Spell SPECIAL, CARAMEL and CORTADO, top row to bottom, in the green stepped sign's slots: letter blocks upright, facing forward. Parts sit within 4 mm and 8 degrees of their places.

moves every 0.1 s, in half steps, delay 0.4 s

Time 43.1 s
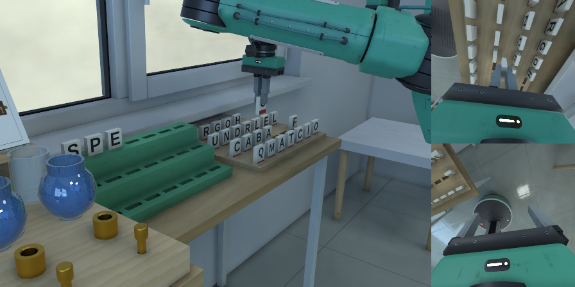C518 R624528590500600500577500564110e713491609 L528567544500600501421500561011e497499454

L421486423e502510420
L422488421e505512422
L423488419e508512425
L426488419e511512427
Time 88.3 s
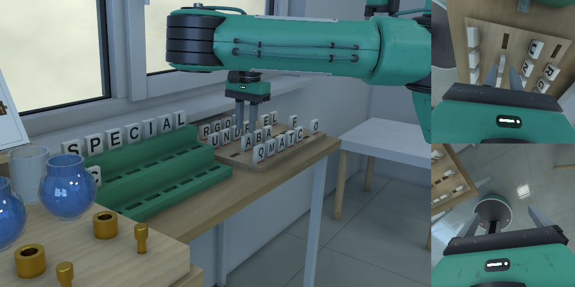C518 R624527590500600500577500564110e713491609 L521581524500600500420500560028e493514436

hold
hold
L502498501500500500479
hold
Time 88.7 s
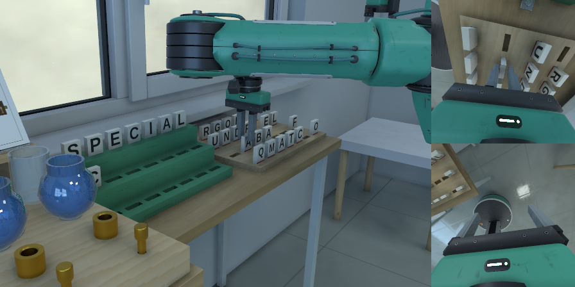C518 R624528590500600500577500564110e713491609 L521588523500600500420500560021e493518437

hold
hold
L500496500
L500484500
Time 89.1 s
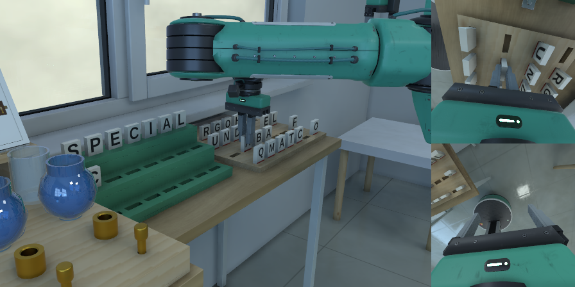C518 R624527590500600500577500564110e713491609 L522589523500600500420500560011e493518437

L498466499
L495438493
L490418484e502466478
L476426463e503470454
L459444442e506486431
